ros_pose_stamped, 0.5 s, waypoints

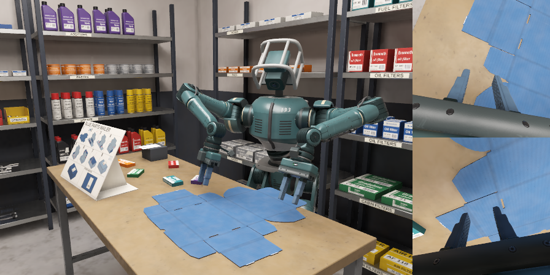R 517 -149 873, 27 -15 -95, 60 80 4, 42. L 614 219 902, 46 -16 -88, -33 -94 0, 41. Base. Camera 1593 477 1303, -85 -48 -20, -49 87 -1
right_pose: {position: {x: 0.5165, y: -0.1489, z: 0.8728}, orientation: {x: 0.315, y: 0.936, z: -0.029, w: 0.154}}
right_gripper: {position: 0.0419}
left_pose: {position: {x: 0.6139, y: 0.2187, z: 0.9022}, orientation: {x: 0.955, y: -0.163, z: 0.246, w: 0.042}}
left_gripper: {position: 0.0410}
base: {forward: 0.0000, left: 0.0000, turn_left: 0.000}

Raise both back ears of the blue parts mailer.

right_pose: {position: {x: 0.4765, y: -0.1987, z: 0.8645}, orientation: {x: 0.243, y: 0.934, z: -0.059, w: 0.254}}
right_gripper: {position: 0.0004}
left_pose: {position: {x: 0.6969, y: 0.2077, z: 0.8653}, orientation: {x: 0.938, y: -0.238, z: 0.245, w: 0.061}}
left_gripper: {position: 0.0000}
base: {forward: 0.0000, left: -0.0001, turn_left: 0.000}
